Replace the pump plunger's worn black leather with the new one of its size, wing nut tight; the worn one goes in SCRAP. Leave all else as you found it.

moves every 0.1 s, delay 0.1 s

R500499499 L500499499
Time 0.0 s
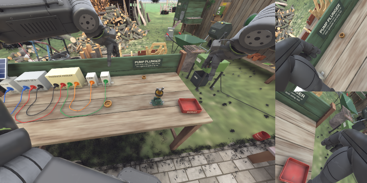C545 R575553334500600500525500597081t513490603i518589604m503590605r489590602l476588586e612513248 L471549355500600500475500403080t513510603i518411604m503410605r489410602l476412586e402513291

B504499503
B513497511
B526494521
B538491530
R502503504 B547489536
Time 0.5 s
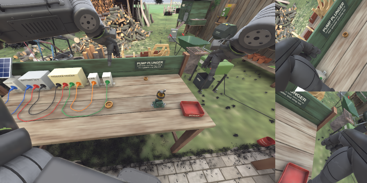C544 R575553335500600500525500597081t513490603i518589604m503590605r489590602l476588586e612514247 L472549356500600500475500403080t513510603i518411604m503410605r489410602l476412586e403514293

B550488539
B549488538
B543490534
B534492527
B522495518
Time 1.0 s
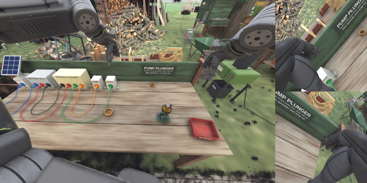C545 R575554334500600500525501597081t513490603i518589604m503590605r489590602l476588586e611513244 L471549355500600499475499403080t513510603i518411604m503410605r489410602l476412586e401513289

hold
hold
hold
hold
hold
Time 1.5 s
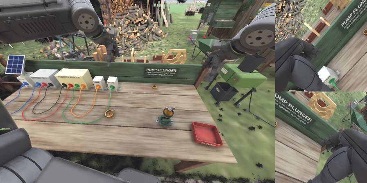C545 R575553334500600500525500597081t513490603i518589604m503590605r489590602l476588586e612513248 L471549355500600500475500403080t513510603i518411604m503410605r489410602l476412586e402514292

hold
hold
hold
hold
hold
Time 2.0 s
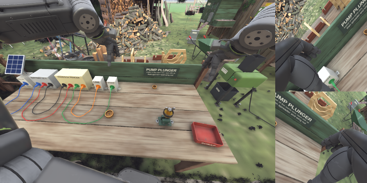C545 R575553334500600500525500597081t513490603i518589604m503590605r489590602l476588586e612513248 L471549355500600500475500403080t513510603i518411604m503410605r489410602l476412586e402513291

L500500499
hold
hold
hold
Lr500502500
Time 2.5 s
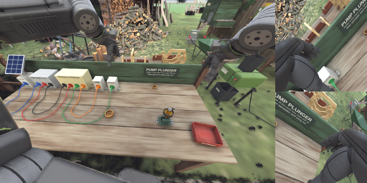C545 R575553334500600500525500597081t513490603i518589604m503590605r489590602l476588586e612513248 L471549355500600500475500403080t513510603i518411604m503410605r489410602l476412586e402513291

Li501500500m501500500r500521501l501508504
L500499499i502500500r501546487l503534504
Lm502500500r502549465l506552486
Lr502532455l505543464
Ll503520464
